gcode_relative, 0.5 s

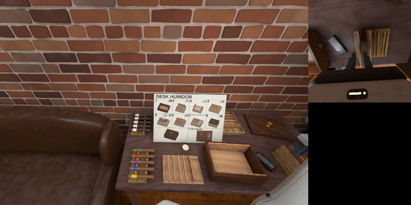R 526 -401 116, -1 0 -100, 26 -96 0, 22. Base. Camera 5 175 707, 74 22 -64, 29 -96 0

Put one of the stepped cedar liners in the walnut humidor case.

G91 G1 X-2.9 Y0.0 Z-28.1
